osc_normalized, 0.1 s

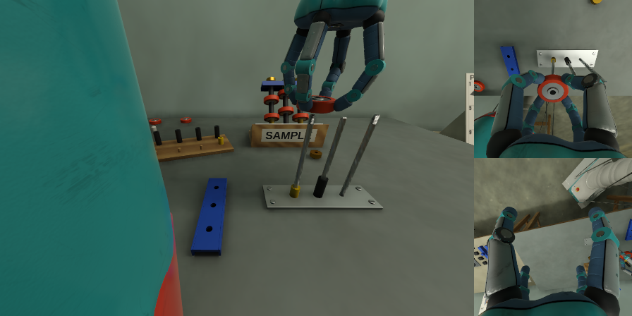R 447 -184 368, 0 0 -100, 0 100 0, 126, tips 0 -73 123, 72 0 123, 0 72 123, -72 0 123. L 333 210 179, 0 0 -100, 98 22 0, 41, tips 0 26 123, 26 0 123, 0 -28 123, -28 0 122. Base. Head 58 30. Camera 125 77 215, 46 74 -50, 85 -53 0

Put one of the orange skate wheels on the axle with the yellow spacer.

[0.000, 0.000, 0.000, 0.000, 0.000, 0.000, -1.00, 0.000, 0.000, 0.000, 0.000, 0.000, 0.000, 0.000, 0.000, 0.000, 0.000, 0.000, 0.000, -0.001, 0.002, -0.010, 0.000, 0.000, 0.000, 0.59, 0.000, 0.000, 0.000, 0.000, 0.000, 0.000, 0.000, 0.000, 0.000, 0.000, 0.000, 0.000, 0.000, 0.000, 0.000, 0.000, 0.000]
